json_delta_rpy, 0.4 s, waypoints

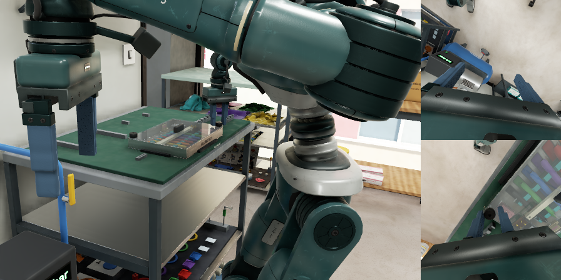R 187 -431 904, 0 0 -100, 88 47 0, 31. L 360 478 1089, 0 0 -100, 0 100 0, 110. Base. Camera 203 885 1251, 1 -95 -30, -100 -2 4

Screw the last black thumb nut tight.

{"right": {"position": {"x": -0.3, "y": 0.4, "z": 0.2}, "rotation": {"roll": 0.0, "pitch": 0.0, "yaw": 8.0}, "grip": 0.18}, "left": {"position": {"x": 0.0, "y": 0.1, "z": 0.1}}, "base": {"forward": -0.2, "left": -0.3, "turn_left": 0.0}}
